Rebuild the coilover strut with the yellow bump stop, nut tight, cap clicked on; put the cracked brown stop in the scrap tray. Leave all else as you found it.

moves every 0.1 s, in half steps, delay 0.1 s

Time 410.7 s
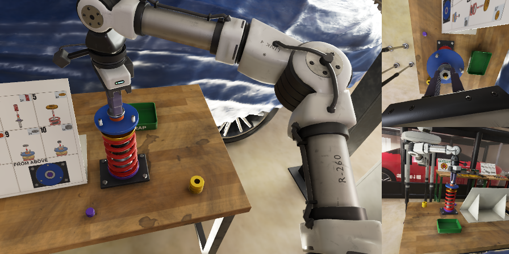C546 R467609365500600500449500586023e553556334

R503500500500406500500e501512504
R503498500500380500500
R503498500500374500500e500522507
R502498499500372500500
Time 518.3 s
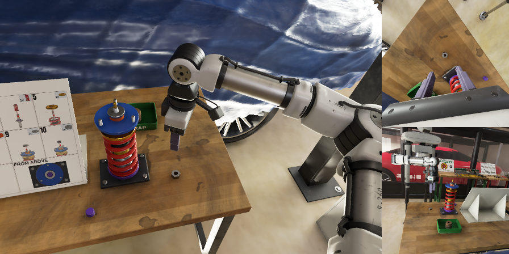C546 R506639364500600500485500401050e591586331

R503604500501444502500e503554498
R502584499500456500500e503536498
R502562499500468500500
R500536500500482500500
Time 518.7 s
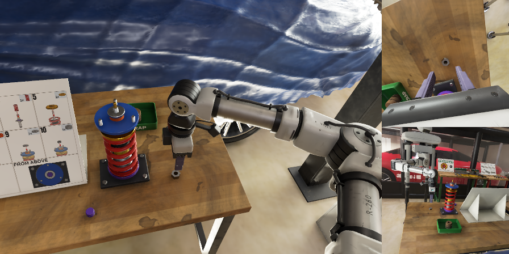C546 R507658364500600500521500402050e591595331

R500514503
hold
R500500500
hold
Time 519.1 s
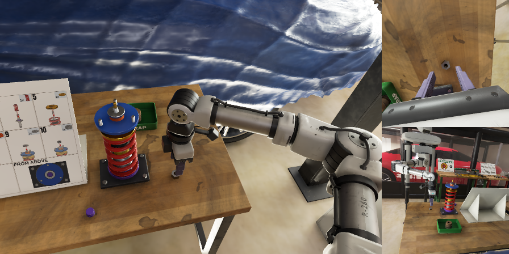C546 R507661364500600500526500404050e591596331

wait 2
R500520500500498500488e497504500
R502540499e500512497
R502552499
R502550499
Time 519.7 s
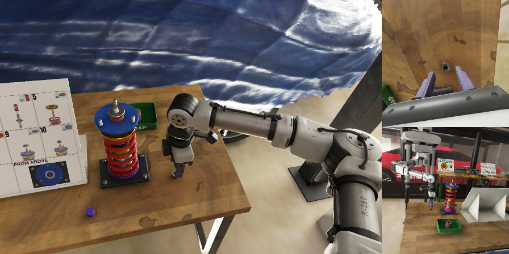C546 R507668364500600500527500404038e591598330

R500538500
R500528500
R500516500
hold
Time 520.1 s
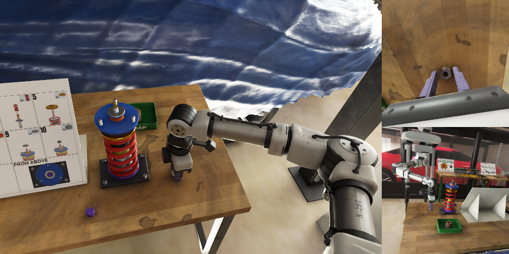C546 R507674364500600500527500404038e590602330

R500500500
R500500500501500502475
R500500500
hold
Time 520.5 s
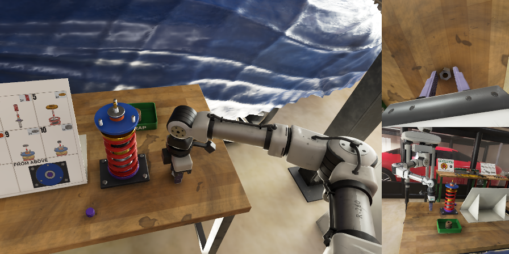C546 R507674364500600500527500404038e591602330

hold
hold
hold
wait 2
R500484500500498500500
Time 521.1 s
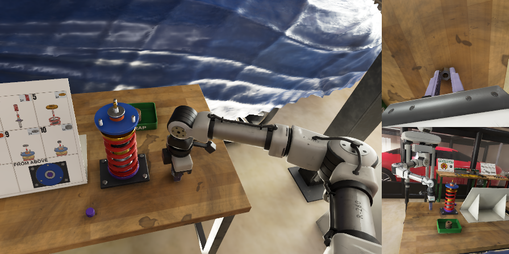C546 R507674364499600500527500404023e591602330

R500466500500494500500
R500442500502482499500e499464506
R499424498500468497500e504450505
R494402499500456500500e499444506
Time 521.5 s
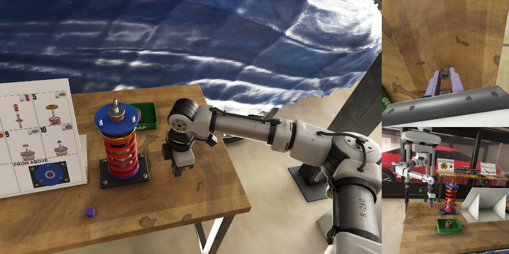C546 R507664364500600501538501408023e591596331

R493390500500448500500e496440505
R488384501500442500500
R483384500500438500500
R476384501500436500500e474444509
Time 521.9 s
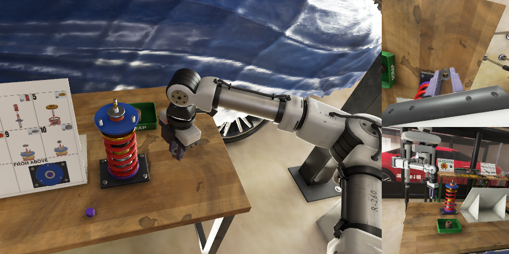C546 R504641364500600500570501429023e590585332

R471386502502432499500e466442511
R464392502502428499500e457446512
R457400502500428500500e452456513
R445406503500428500500e439460515
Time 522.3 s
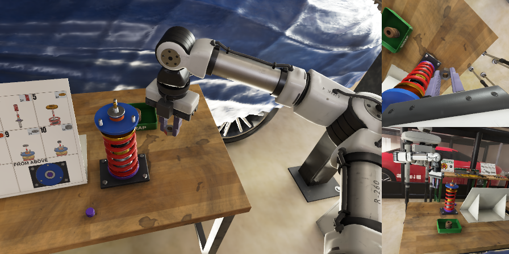C546 R497619364500600500595500470023e583574334

R434412502500428500500e428462517
R422426503502426499500e417450512
R415440503502428499500e415446506
R411458504500430500500e412464506
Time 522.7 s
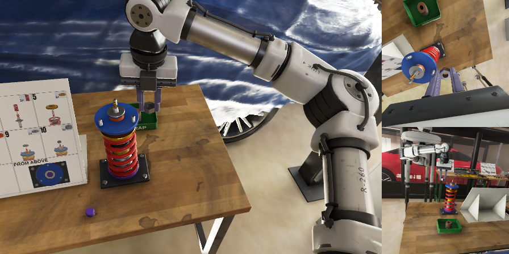C546 R483604365501600500598499520023e567565336

R412472503501438502500e413486507
R430488503501452502500e429498505
R450496503503468500500
R475498504500482500500
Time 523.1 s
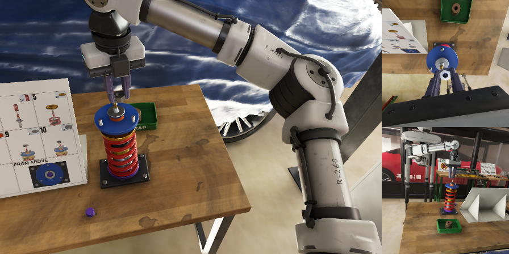C546 R468600365500600500585500552023e552563337

hold
R500500500
hold
hold
R500510500
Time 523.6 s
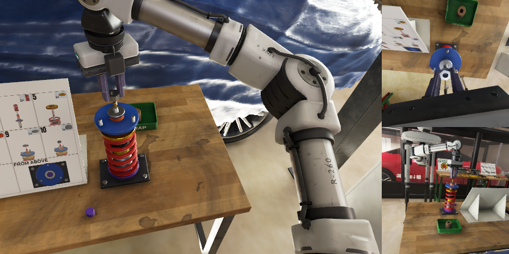C546 R467600365500600500584500555023e551563337

R500520500
R500528500
R500530500
R501528502
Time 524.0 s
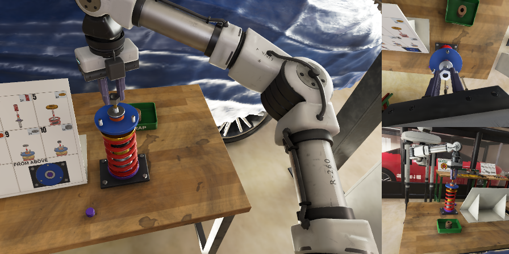C546 R467604365500600500584500555023e552566338

R501526502501508502500
R502516499501548502500e507496500
R502508499500594500500e505484496
R500500500500622500500e504480495
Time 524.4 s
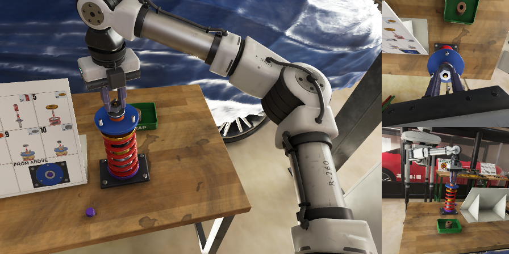C546 R467608365500600500593500537023e553566338

R500500500500626500500
R502500499500626500500e502484496
R502500499500626500500e504480495
R502500499498626501500
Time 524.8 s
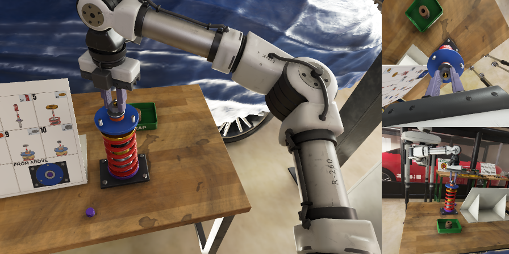C546 R467608365500600501588500453023e553563337

R500500497498626501500e502478493
R500500497498628501500
R500500497498628501500e500476493
R500502497498626501500
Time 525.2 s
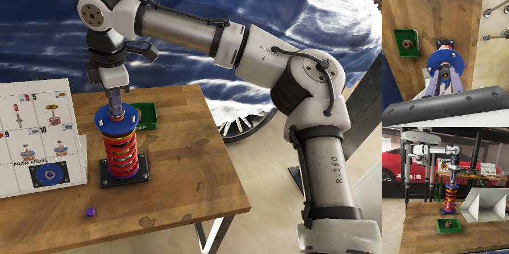C546 R467608365500600501520501402023e553559335

R500502497498626501500e500478493
R499502498498626501500e500500500
R499502498498628501500
R498502497498626501500
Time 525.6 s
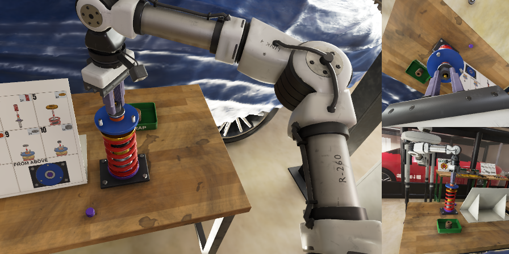C546 R467608365501600501439501421023e553557335

R499502498500626503500e501504502
R499502498500626503500
R497502500500628503500
R497500500500628503500e501502502
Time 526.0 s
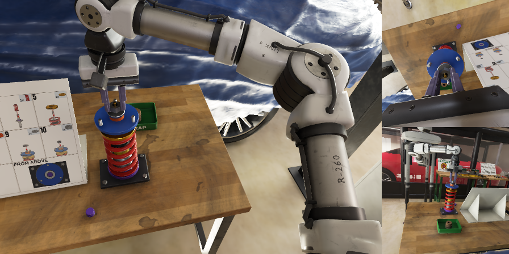C546 R467608365501600501400501496023e553557335

R497502500500626503500
R497502500500626503500
R498500501500626503500e503504500
R498502501500628503500
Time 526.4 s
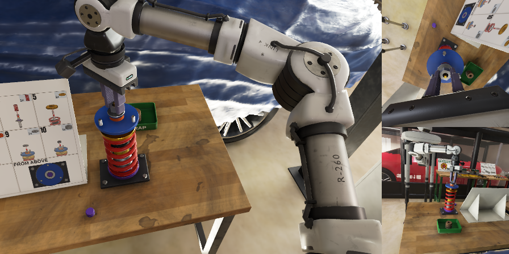C546 R467608365501600501433500574023e552557335

R498502501500620503511
R498502501500580503500
hold
hold
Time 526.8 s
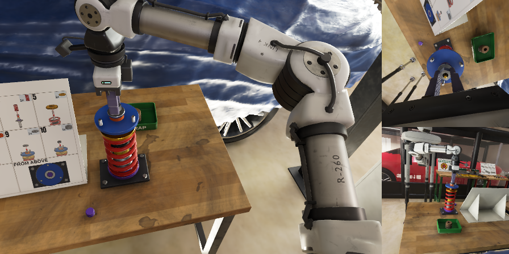C546 R467609365501600500494500600026e552556334

R500500500501500502500
hold
R500498500500492500500
R500500500500450500500e501504502
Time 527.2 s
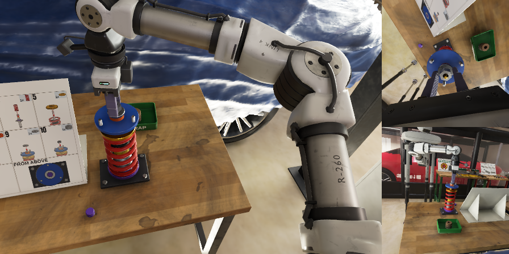C546 R467609365500600500495500600034e553556334

R502500499500406500500
R503500500500380500500e503520508
R500500500500374500500
R500500500503372500500e500520507
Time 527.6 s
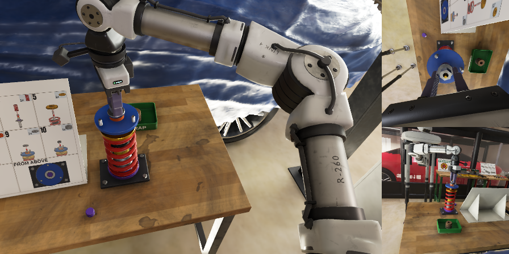C546 R467609365500600500437500577034e553560336

R499500498503372500500
R501500502502374499500e498514504
R500500500500374500500
R500500500500374500500e498516504
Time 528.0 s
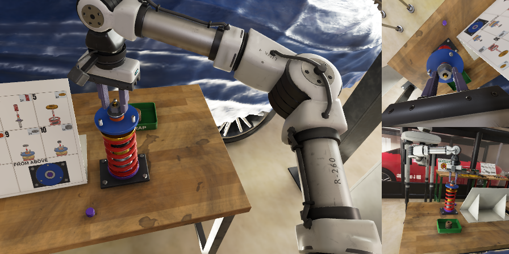C546 R467609365500600501400500501034e553564337

R500500500502374499500
R500500500502374499500e495512504
R500500500502372499500
R500500500502372499500e500512503
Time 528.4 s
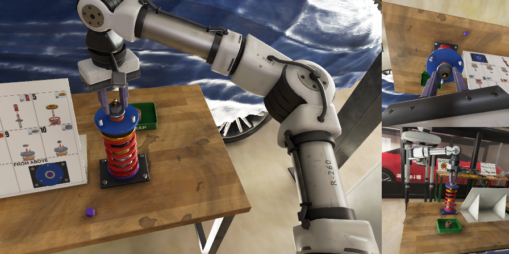C546 R467609365500600500435500424034e553567338

R500500500502374499500
R500500500500374500500e495512504
R500500500500374500500
R500500500502372499500e497512502
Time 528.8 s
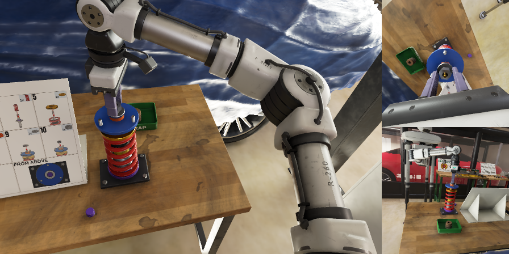C546 R467609365500600500516500401034e552570338

R500500500502372499500e498508501
R500500500502374499500
R500500500500374500500e503488498
R500502500500374500500e505482496
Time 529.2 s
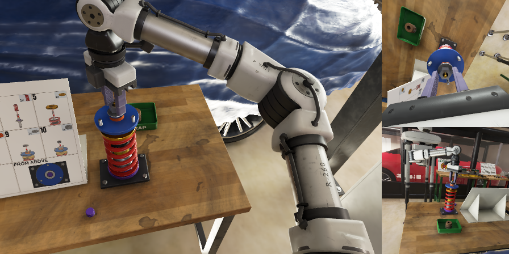C546 R467609365500600500586500449034e552571339

R501498502503374500500
R500500500501372502500e501510502
R498500501500380500479
R500500500502422499500
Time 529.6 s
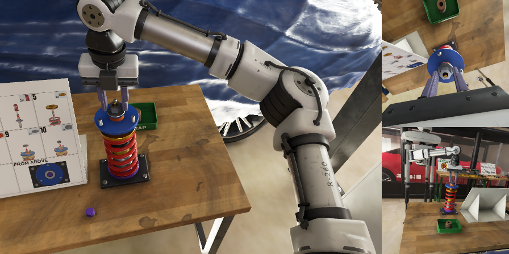C546 R467609365500600500594500533034e552571339

R500500500502468499500
R500500500500494500500
hold
hold
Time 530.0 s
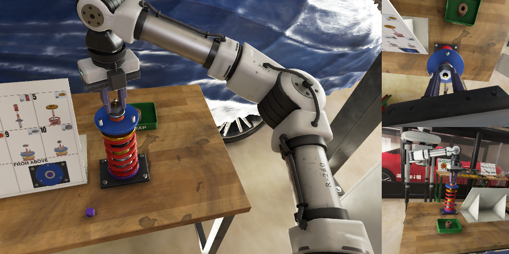C546 R467609365500600501584500555023e552572339

hold
hold
R500500500498548501500e502492499
R500502500498598501500
R499502498498626501500e503486498
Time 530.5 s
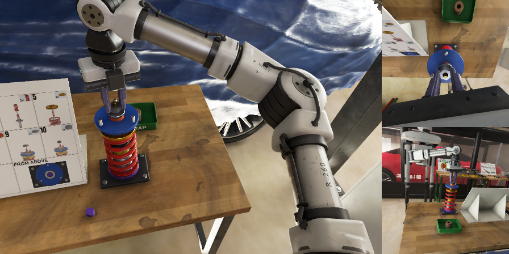C546 R467609365500600501596500527023e552570339

R499502498498626501500
R499502498498626501500e505486496
R499502498498626501500
R499502498498626501500e506484495
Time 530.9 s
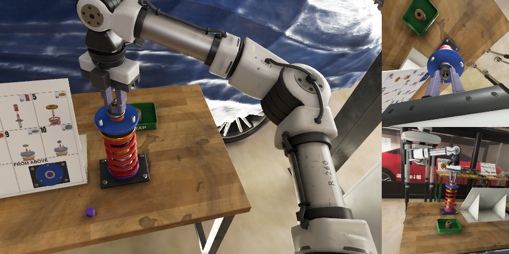C546 R467609365501600501583500444023e552568338

R499502498498628501500
R499502498500628503500e505484496
R499502498500626503500
R499502498500626503500e504480495
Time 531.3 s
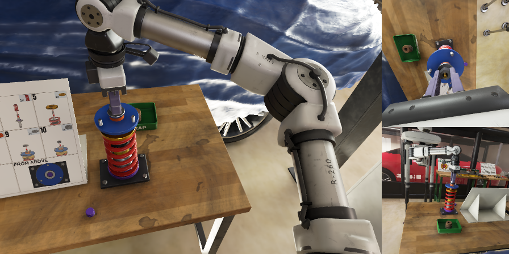C546 R467609365501600501510501401023e553565337

R499502498498626501500
R497502500500628503500e504482495
R497502500500628503500
R499502498500628503500e505480494
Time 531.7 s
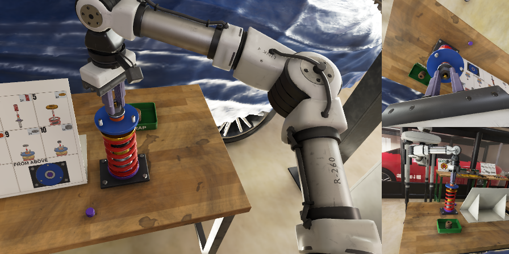C546 R467609365501600501430501429023e553561336

R500502500500626503500
R500502500500626503500e501474492
R500502500498626501500
R500502500498626501500e503500500
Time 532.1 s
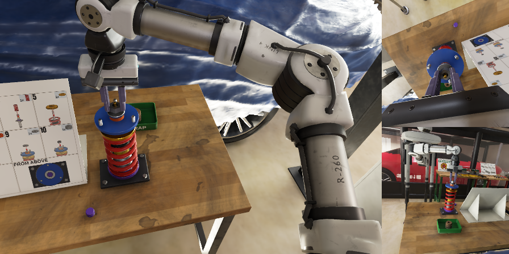C546 R467609365501600500400501507023e553556335

R500502500500628503500
R500502500500628503500
R500502500498628501500e503504500
R500502500498626501500
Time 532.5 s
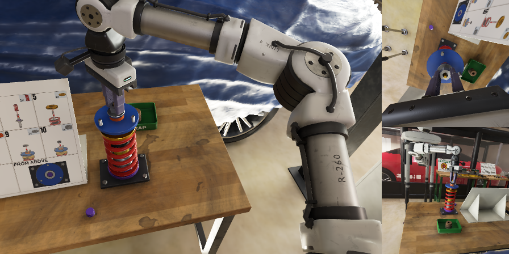C546 R467609365500600500442500581023e553557335

R500502500500618500511
R500502500500578500500
R500502500500534500500
hold
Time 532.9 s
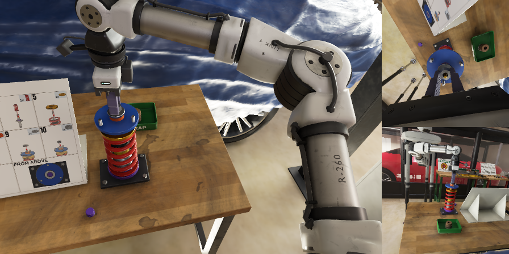C546 R467609365500600500495500600027e553556334

hold
hold
R500500500501492502500
R500500500500452500500e504508502
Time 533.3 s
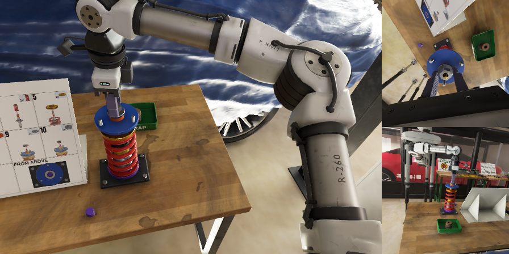C546 R467609365500600501493499600034e553556334

R500500500500406500500
R500500500500378500500e500520507
R500500500500374500500
R500498500500374500500e499518506
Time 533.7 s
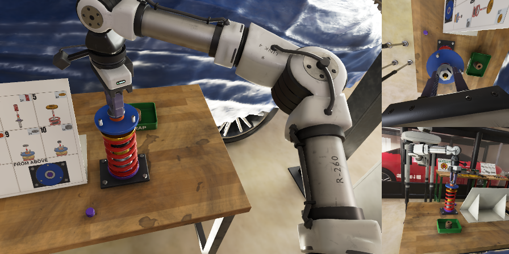C546 R467609365500600500429500570034e553560336

R499500498500372500500
R500500500502372499500e499518506
R500502500502374499500
R500500500500374500500e500514503
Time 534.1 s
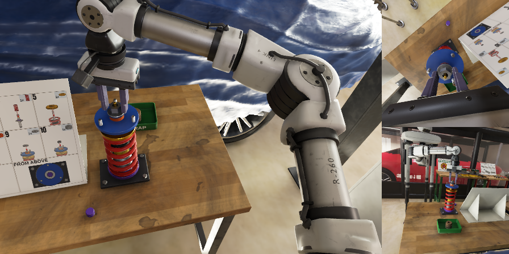C546 R467609365500600501400500490034e553564337

R500500500500374500500
R500498500501372502500e498512504
R500500500502372499500
R500500500502374499500e500514503
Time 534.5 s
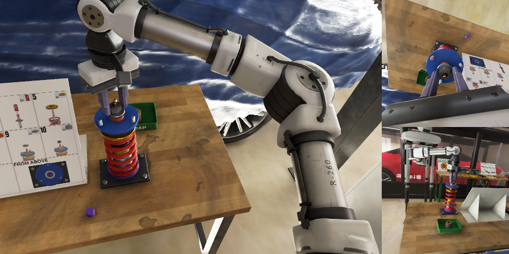C546 R467609365500600500444500417034e553567338

R500502500502374499500
R501500502500374500500e501510502
R500500500500372500500
R500500500502374499500e498508501
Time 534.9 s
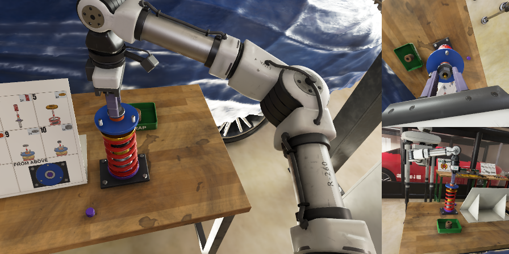C546 R467609365500600500527500404034e552570338

R500502500503374500500
R500498500503374500500e497506502
R500500500500372500500e500500500
R500500500502372499500e500480497
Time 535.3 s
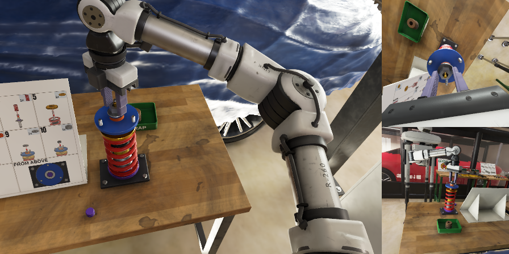C546 R467609365500600500591500459034e552571339

R500502500502374499500e499488498
R500498500502374499500e502498499
R500500500500382500479
R498500501500422500500
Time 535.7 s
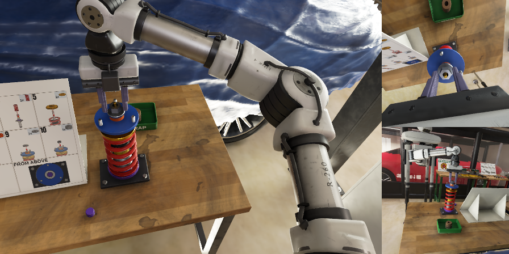C546 R467609365500600500591500542034e552571339

R500500500500466500500
R500500500
hold
hold
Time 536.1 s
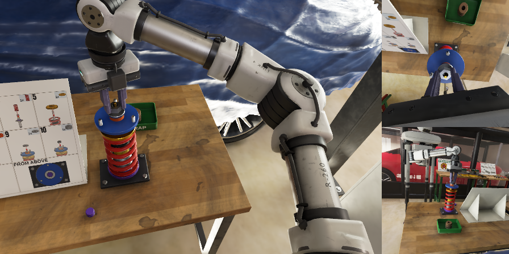C546 R467609365500600500584500555023e552572339

R500500500500508500500
R500500500500548500500e503490498
R500502500498594501500
R500502500498622501500e503486498
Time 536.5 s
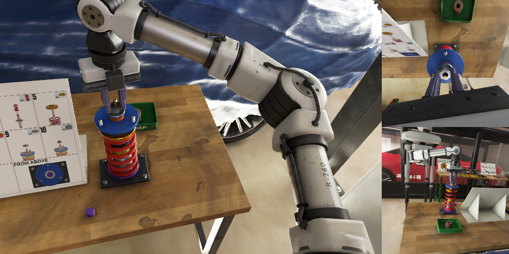C546 R467609365500600501596500527023e552570339

R500502500498626501500
R499502498498626501500e505484496
R499502498498626501500
R499502498498628501500e500486497
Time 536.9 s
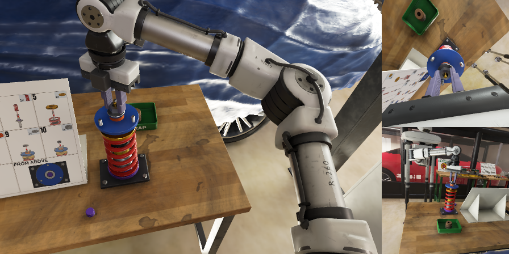C546 R467609365501600501583500444023e553567338

R500502500498628501500
R500502500498626501500e502484496
R500502500498626501500
R499502498500628503500e502482496
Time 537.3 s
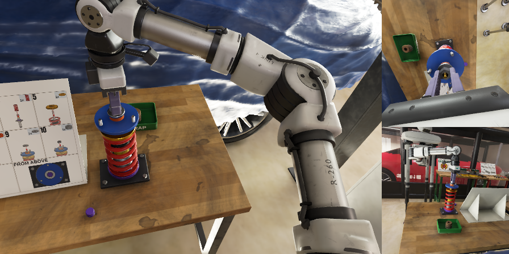C546 R467609365501600501510501401023e553564337

R499502498500628503500
R499502498500626503500e504480495
R500502500498626501500
R500502500498626501500e504476492
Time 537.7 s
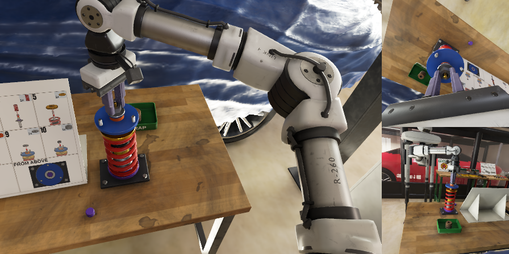C546 R467609365501600501430501428023e553561336

R500502500498628501500
R499502498498628501500e501476492
R499502498500626503500
R499502498500626503500e503502500
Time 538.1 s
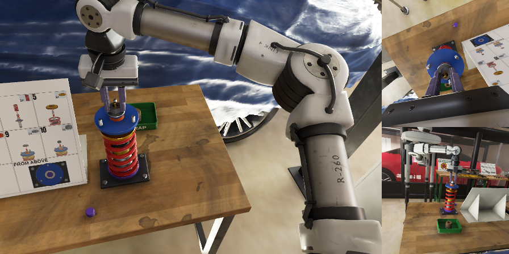C546 R467609365501600501400501507023e553556335

R500502500498626501500
R500502500498628501500
R500502500498628501500e504504502
R500502500498626501500
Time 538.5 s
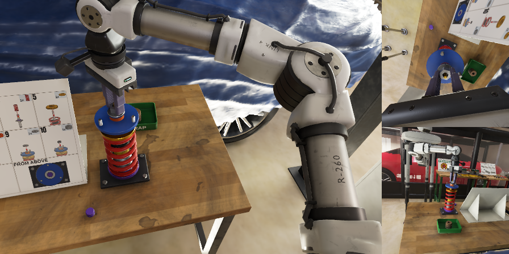C546 R467609365501600500442500581023e553557335

R499502498498618501511
R499502498500578500500
R500502500500534500500
hold
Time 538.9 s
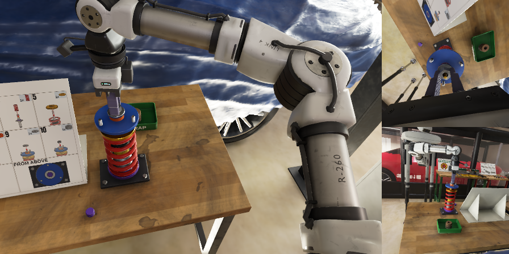C546 R467609365501600500494500600031e553556334

hold
hold
R500500500
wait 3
R500500500501452502500e504506502
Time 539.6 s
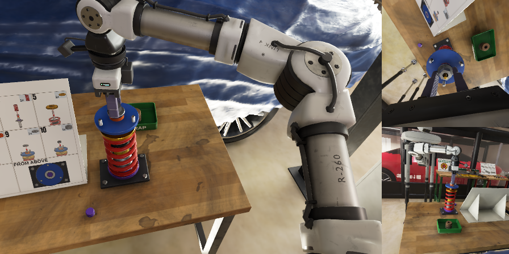C546 R467609365501600500494500600034e553556335

R500500500501404502500
R500500500500376500500e502520506
R499500498500374500500
R499498498500372500500e498518507
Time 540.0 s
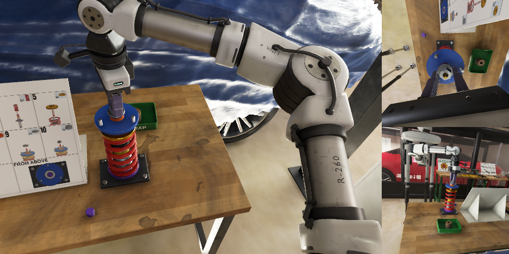C546 R467609365500600500437500577034e553560336

R500500500502372499500
R500500503502372499500e498516504
R500502500502374499500
R500500500500374500500e498514504
